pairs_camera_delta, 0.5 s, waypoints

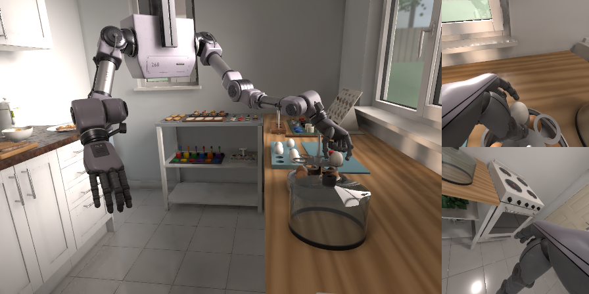R -257 121 674, 4 96 27, 60 20 -78, 96, tips 15 -12 123, 26 105 124, 5 106 125, -16 106 122, -40 102 103. L 401 32 949, -11 97 -23, -99 -12 -1, 33, tips 15 -13 125, 23 -80 126, 5 -43 74, -11 -40 66, -27 -38 59. Base. Camera 1276, -4 -96 -27

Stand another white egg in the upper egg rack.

R: position x=+0 y=+0 z=+0 | L: position x=+1 y=-35 z=+30 rotation rx=+0.5 ry=-0.3 rz=-0.1 grip=+1 thumb thumb_x=+0 thumb_y=+0 thumb_z=+0 index index_x=+0 index_y=+0 index_z=+0 middle middle_x=+0 middle_y=+0 middle_z=+1 ring ring_x=+0 ring_y=+0 ring_z=+0 little little_x=+0 little_y=+0 little_z=+0 | base forward=+0 left=+0 turn_left=+0.0
